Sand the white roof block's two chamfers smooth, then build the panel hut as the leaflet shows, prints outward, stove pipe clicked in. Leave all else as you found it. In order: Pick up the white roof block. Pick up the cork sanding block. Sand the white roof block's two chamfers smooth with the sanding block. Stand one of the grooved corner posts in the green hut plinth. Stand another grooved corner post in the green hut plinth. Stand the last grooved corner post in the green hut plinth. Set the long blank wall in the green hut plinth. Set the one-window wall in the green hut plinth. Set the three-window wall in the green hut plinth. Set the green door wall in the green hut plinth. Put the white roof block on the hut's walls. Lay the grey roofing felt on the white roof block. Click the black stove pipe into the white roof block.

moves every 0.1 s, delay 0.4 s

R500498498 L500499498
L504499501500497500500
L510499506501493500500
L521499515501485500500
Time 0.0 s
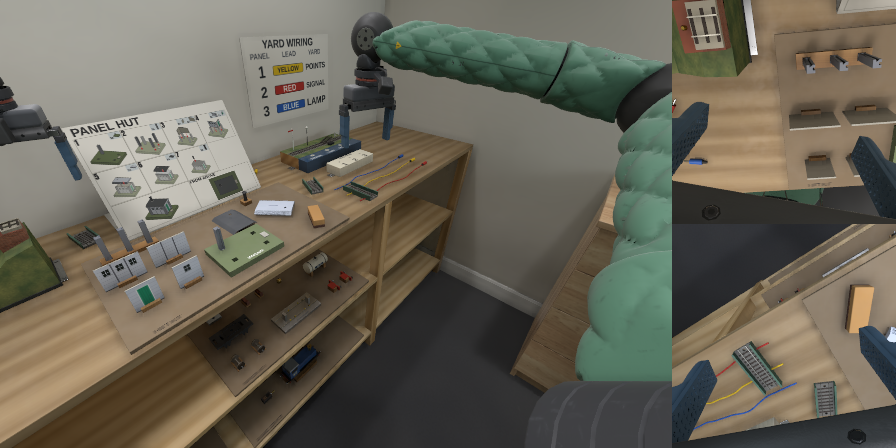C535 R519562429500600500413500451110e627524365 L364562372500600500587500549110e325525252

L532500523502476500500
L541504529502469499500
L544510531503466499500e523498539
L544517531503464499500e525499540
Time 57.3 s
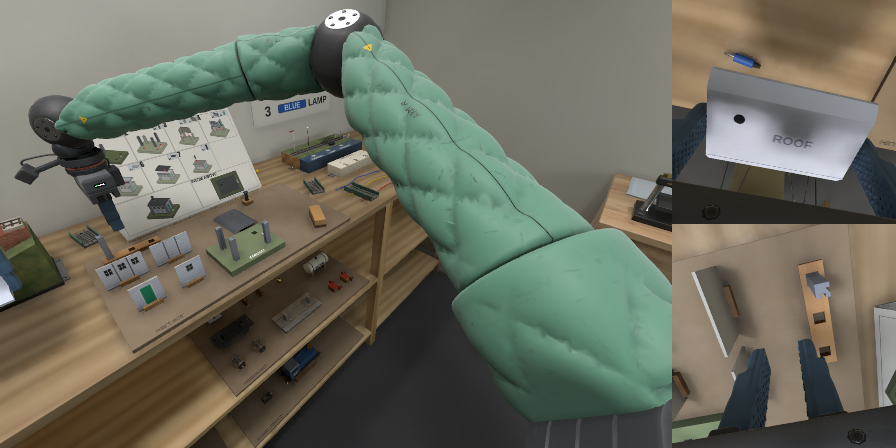C534 R377592381500600500427500568023e500512376 L372582317513598488568500573105e313543210

hold
hold
hold
R501502500500501500500
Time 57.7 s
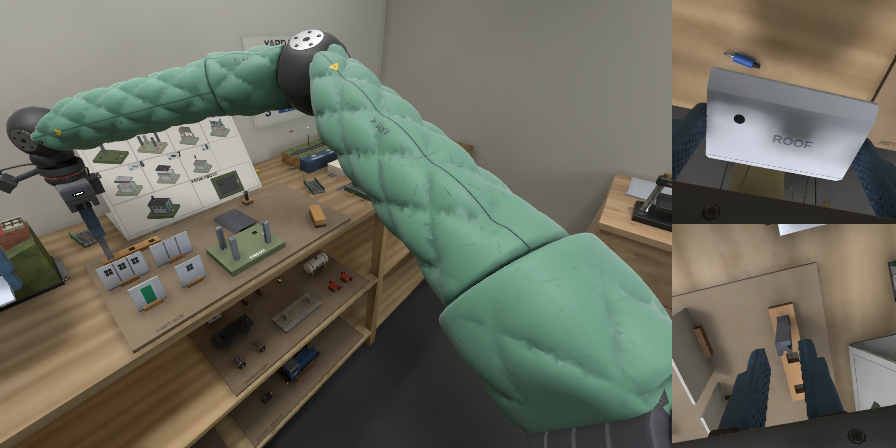C534 R370597382500600500427500568023e495516374 L372582317513598488568500573105e313543210

R501505501
R501509500499501500500
R502512500499501500500
R502511499500501500500
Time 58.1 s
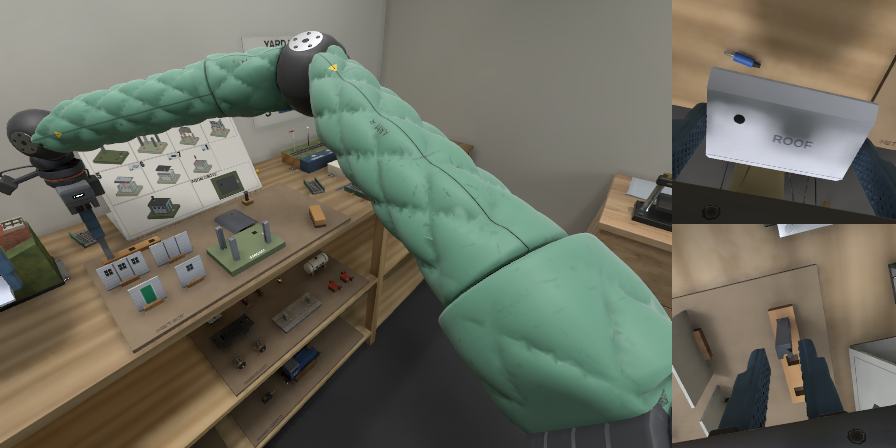C534 R369598382500600500427500568023e494516374 L372582317513598488568500573105e313543210

R501506500
R501501499
hold
R502498499500500500477
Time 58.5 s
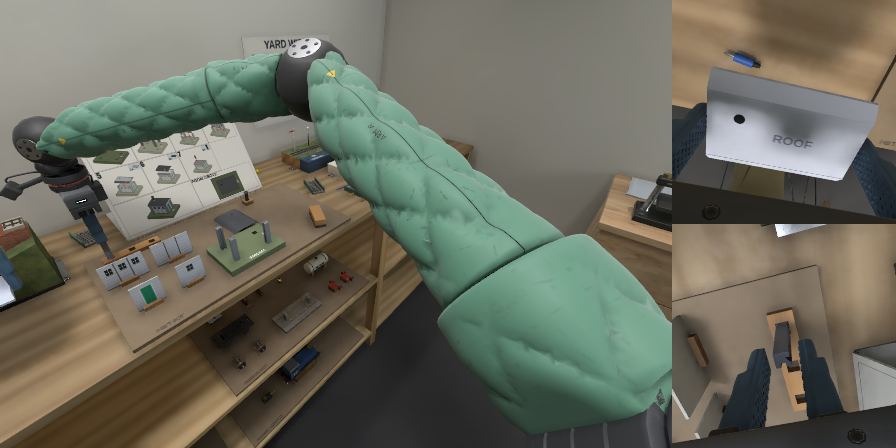C534 R370602382500600499428501569023e494519375 L372582317513598488568500573105e313543210

hold
R501499500
hold
hold
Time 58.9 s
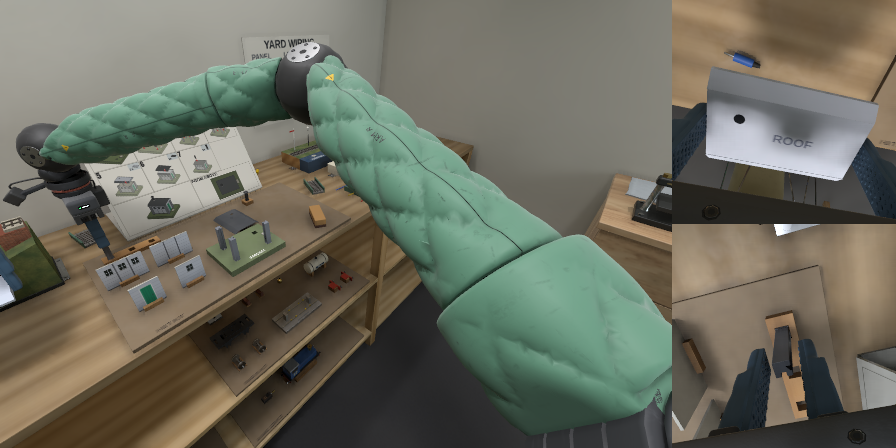C534 R369604382500600500428500569023e494519375 L372582317513598488568500573105e313543210

hold
R501495500
R502489500500501501500
R503477500500507501500
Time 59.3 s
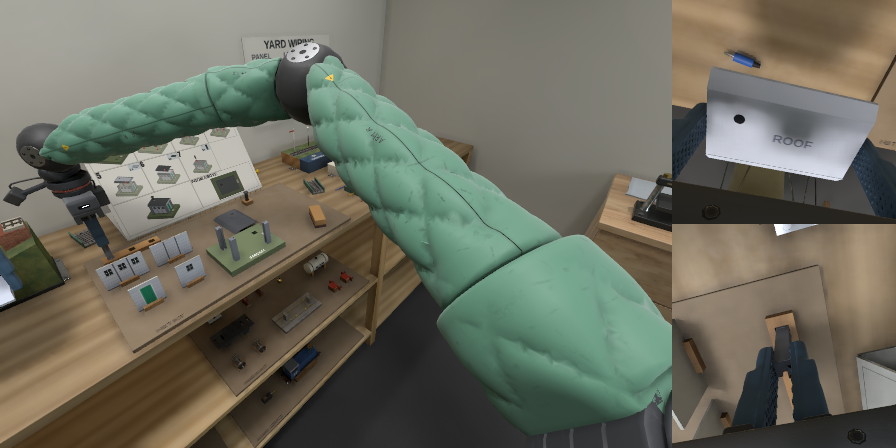C534 R369604382500600500428501569011e493519375 L372582317513598488568500573105e313543210

R506467501500514500500e498486494
R513462503500526500500e504478494
R522463506500537500500
R533474509500544500500
R543485512499547500500
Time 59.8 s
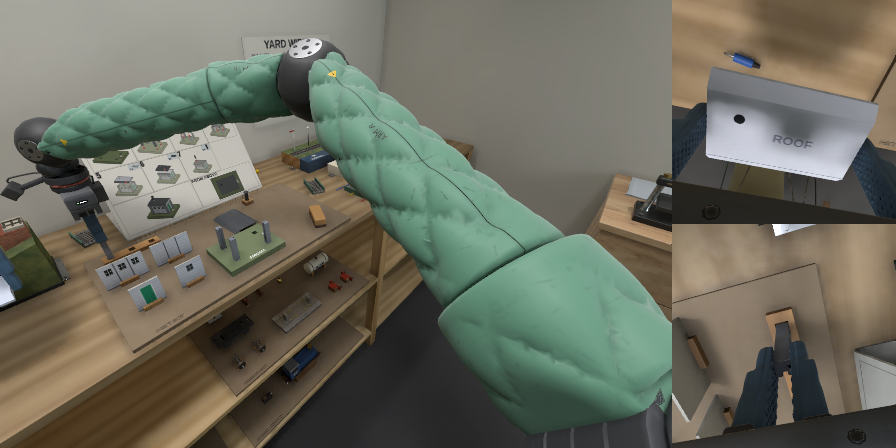C534 R370598382500600500433500574011e495514374 L372582317513598488568500573105e313543210

R548494514499548500500e531482504
R551497515500550499500
R551498514500550499500
R551498514500549499500
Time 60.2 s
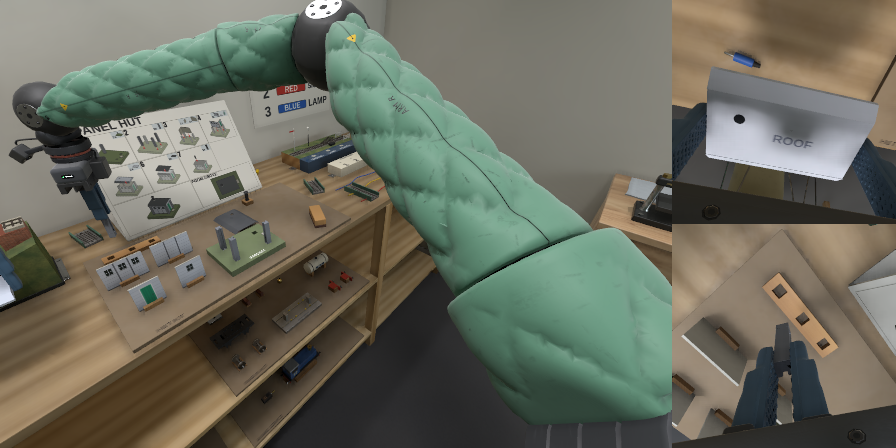C534 R380586385500600500481500598011e507502375 L372582317513598488568500573105e313543210

R552498515500549500500e531482498
R551499514500549500500e533491502
R552498515500550500500e539502508
R551500515499549499500e541513513
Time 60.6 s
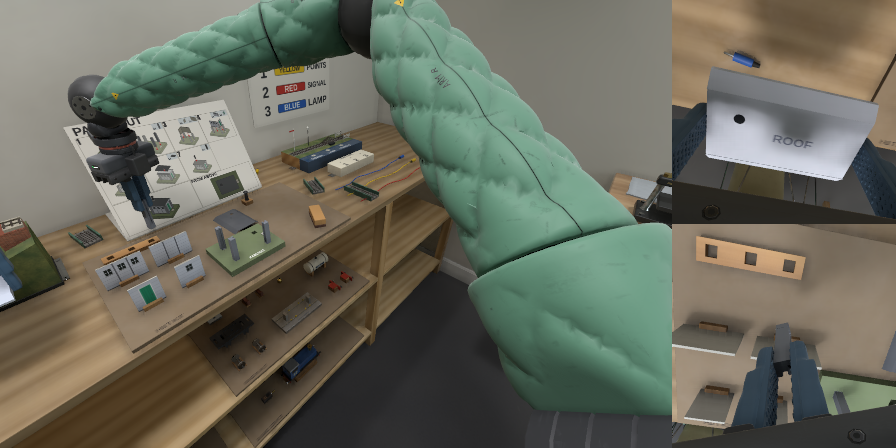C534 R400585391500600500550500587011e524492375 L372582317513598488568500573105e312543210

R551501515499550499500e544519514
R548504514500549500500e540518511
R545512513500549500500e536521511
R539519510500547499500e529525512
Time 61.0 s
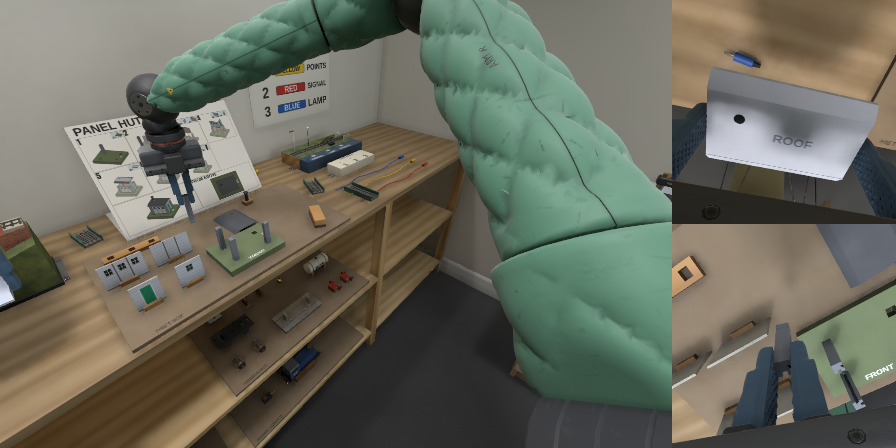C534 R421585398499600500594500533011e543489376 L372582317513598488568500573105e312543210

R531526508499540499500e520529513
R520524506500529500500e509520508
R511517503500517500500
R505508500500508500500
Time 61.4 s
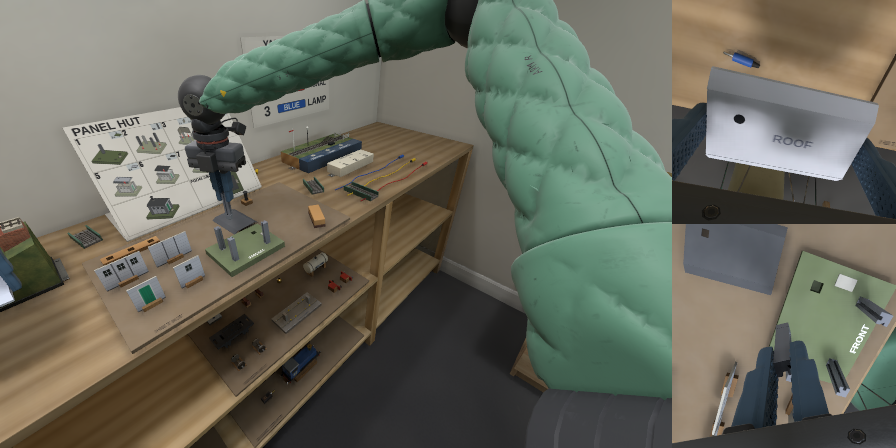C534 R440589403499600500593501463011e561496380 L372582317513598488568500573105e312543210

R502501499
hold
hold
hold
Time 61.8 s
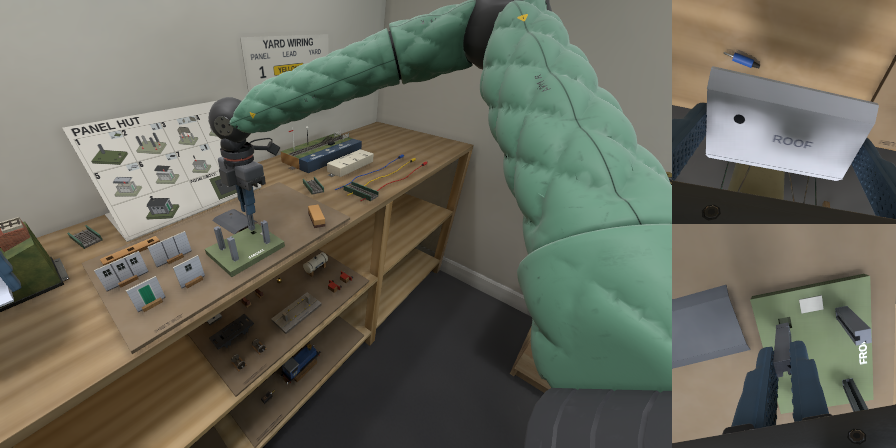C534 R447598405500600499574500432011e565500381 L371582317513598488568500573105e312543209

R501500500
R501501500501500500500
hold
hold
hold
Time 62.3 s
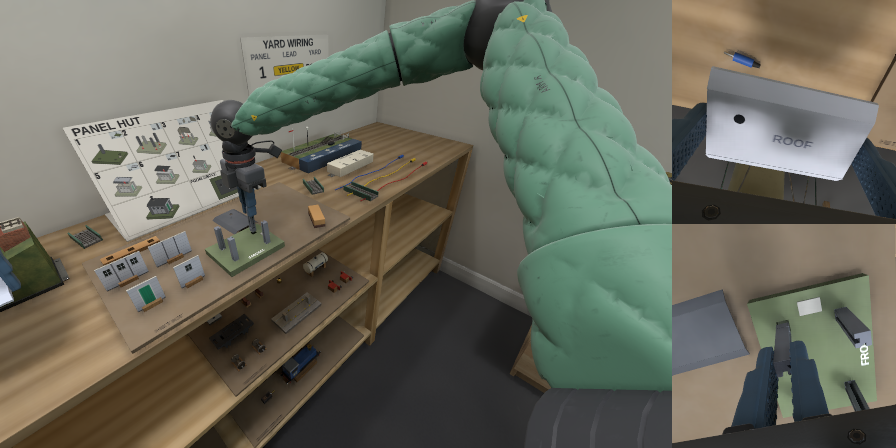C534 R447598405500600499573500432011e565500381 L371582317513598488568500573105e312543210

hold
hold
hold
hold
R501500499
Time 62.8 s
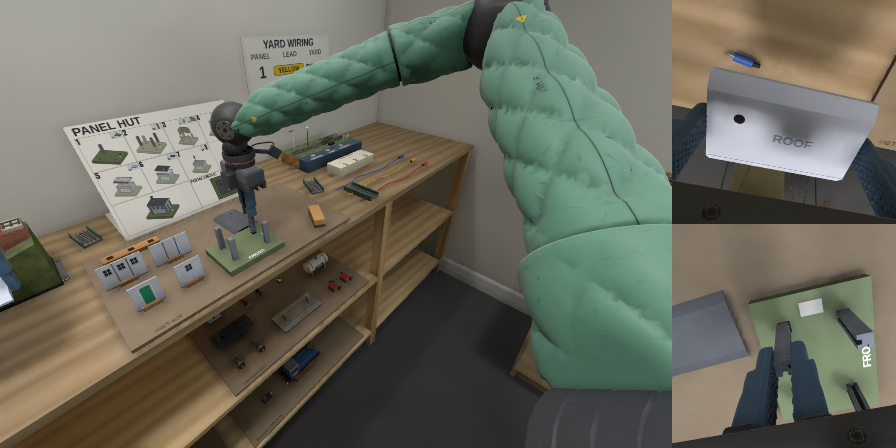C534 R447599405500600500573500432011e565500381 L371582317513598488568500573105e312543210

R501501499
R502501499
R502502500e496512506
R502503500e497517508
R501505500e497519508
R501507500e497517507
R501505500500499500500e495514506
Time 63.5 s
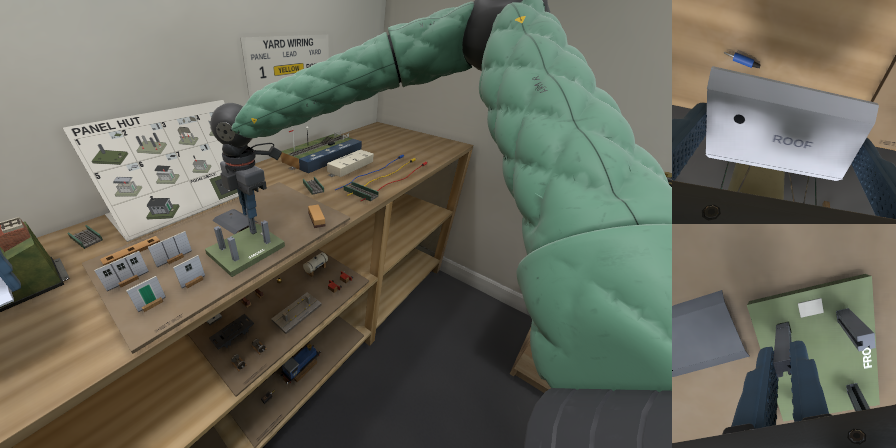C534 R447600405500600500573500432011e565502382 L371582317513598488568500573105e312543210

R501502499
hold
R501499499
hold
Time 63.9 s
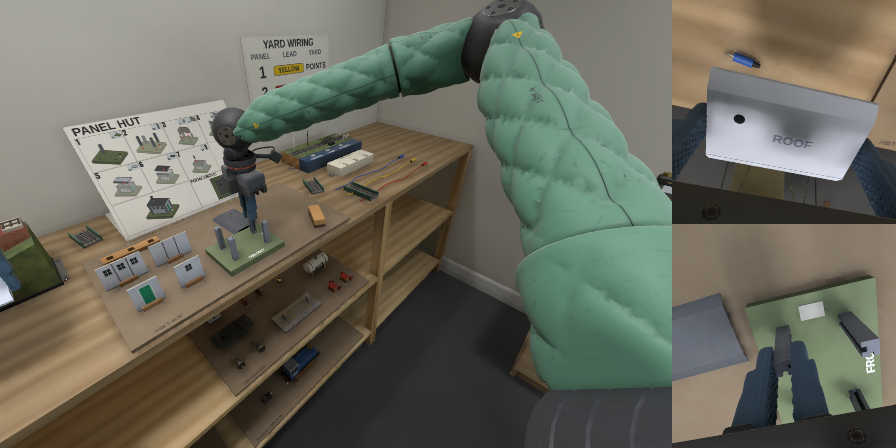C534 R447602405500600500573500432011e566506384 L371582317513598488568500573105e312543210

hold
R501499499500500500512
hold
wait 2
R502499500
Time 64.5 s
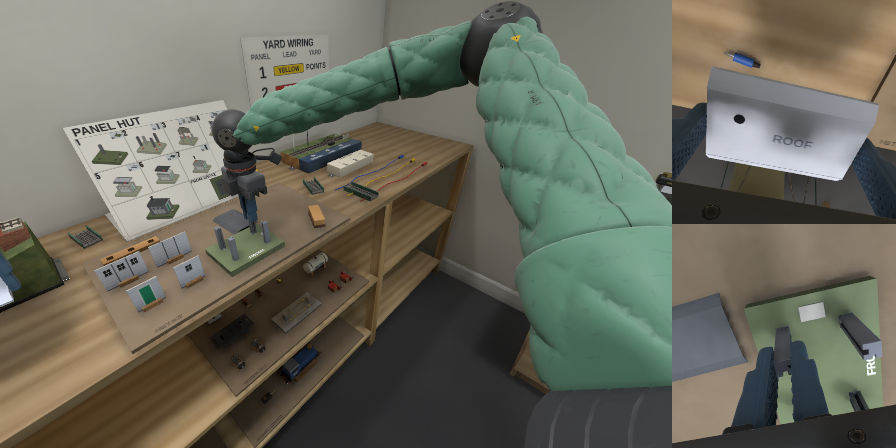C534 R447603405500600500574500432011e566507384 L371582317513598488568500573105e312543209

hold
hold
hold
R501495499
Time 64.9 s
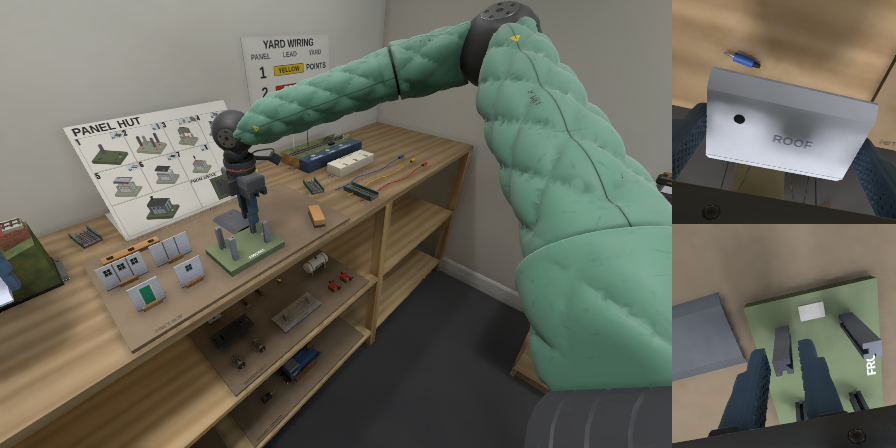C534 R447603405500600500574500432023e566507384 L371582317513598488568500573105e312543209

R501491499
R500483499
R497478498
R488474493
R479475488
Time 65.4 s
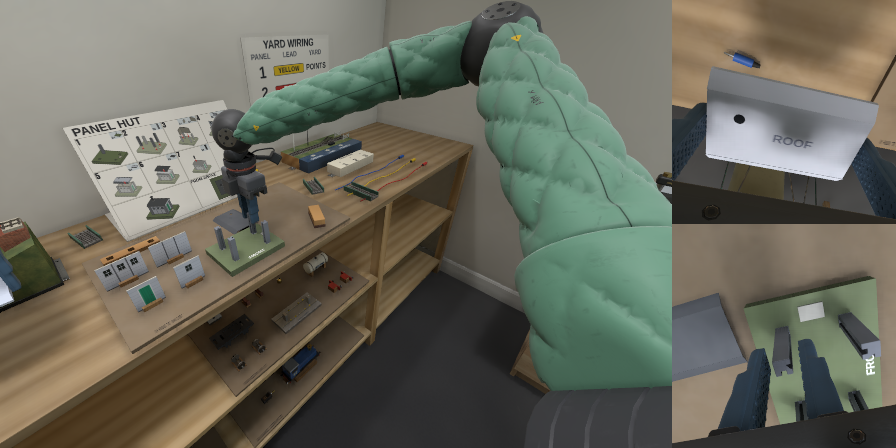C534 R447602405500600500574500432023e566506384 L371582317513598488568500573105e312543209

R468481483
R459488478499500500493e455495500
R454497476e448498500
R454504476
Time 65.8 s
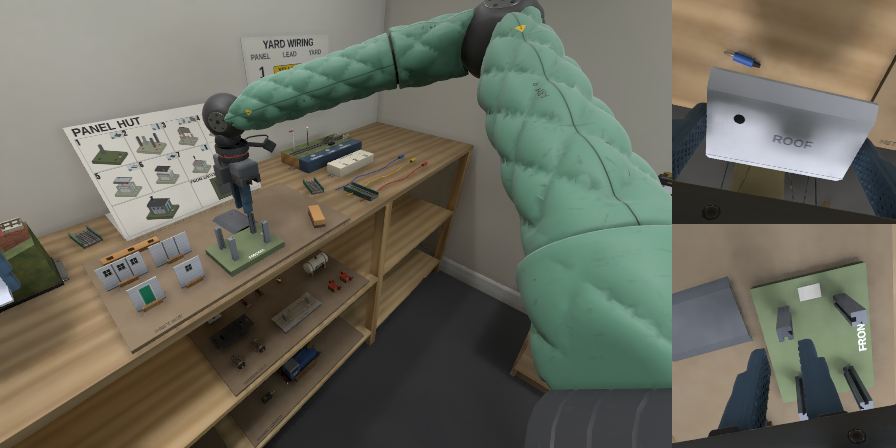C534 R442592403500600500574500432023e563502382 L371582317513598488568500573105e311543209

R456512476
R457517477
R464519481
R470518483
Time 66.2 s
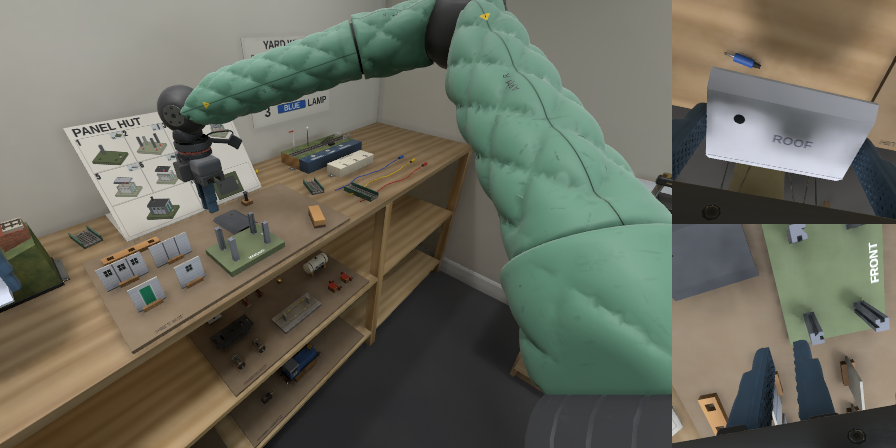C534 R424591394501600499573499432016e545500382 L372583317513598488568500573105e312543210

R483513490
R492507494
R499502498
hold
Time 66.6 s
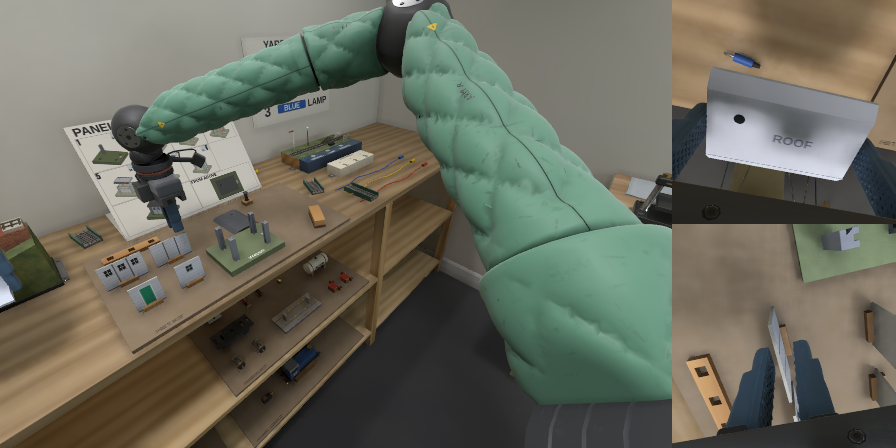C534 R408599385501600499573499432016e529504381 L372583317513598488568500573105e312543210

R501499500
hold
hold
R501501499
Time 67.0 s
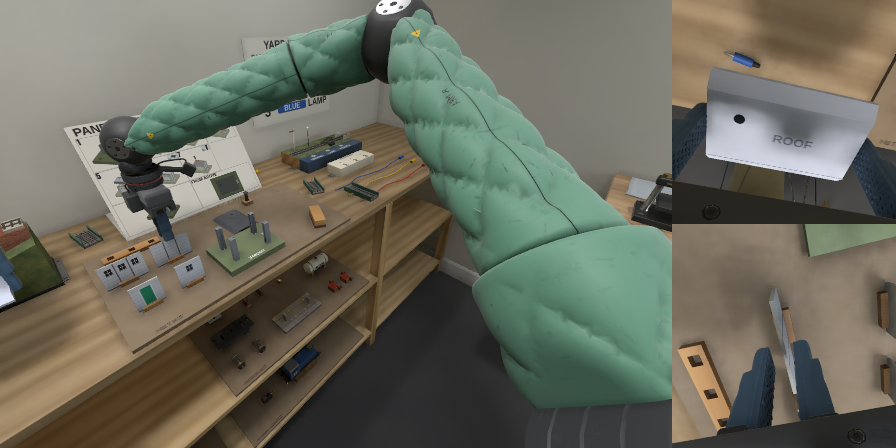C534 R405601384500600499574499432016e526505381 L372582317513598488568500573105e312543210

R502504499
R502508499
R501509499500501501500
R501508499
R501506500
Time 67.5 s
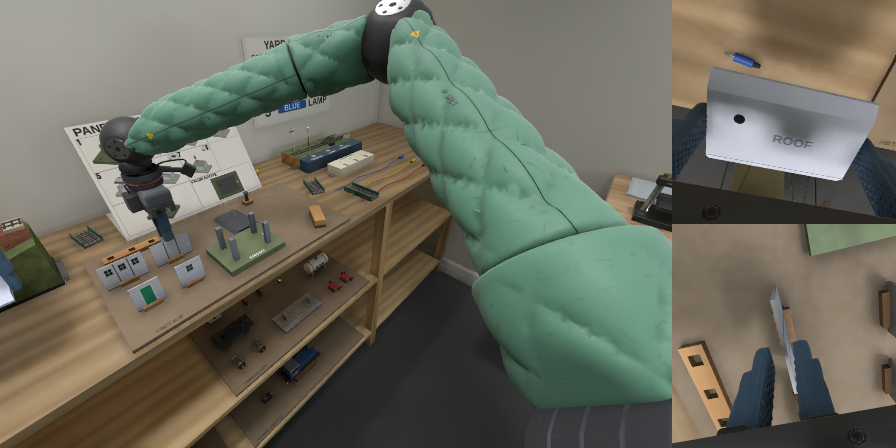C534 R405602384500600499574499432016e526505381 L372583317513598488568500573105e312543210

hold
hold
R502498500500500500484
hold
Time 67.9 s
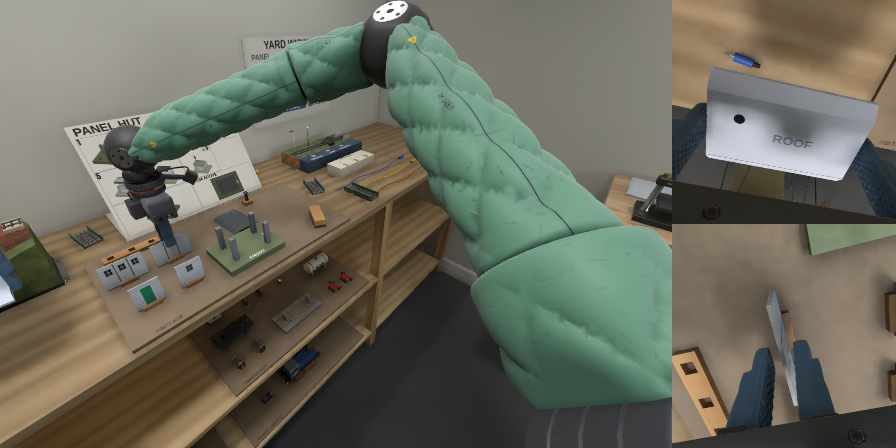C534 R405606384500600499573500432016e525507382 L372583317513598488568500573105e312543210

hold
R501499499
hold
hold
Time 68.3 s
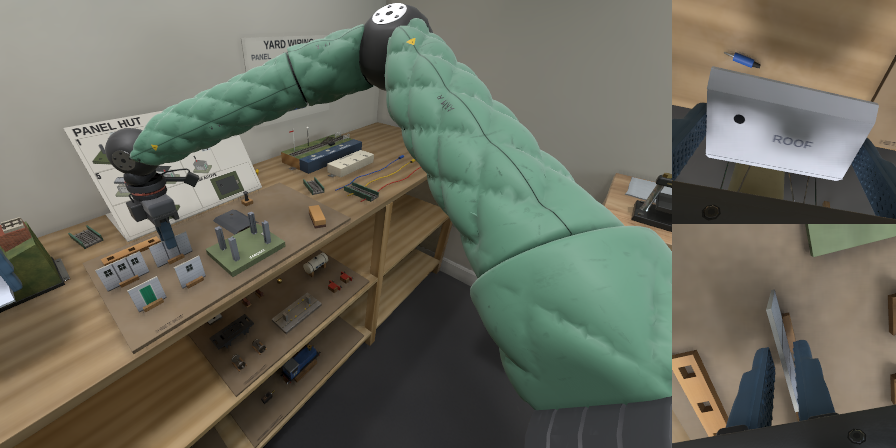C534 R405606384500600499573500432009e525507382 L372583317513598488568500573105e312543210

R501495500
R501490500500498500500
R502482500500492500500e497498498
R504475500500484500500
R505468501501472500500
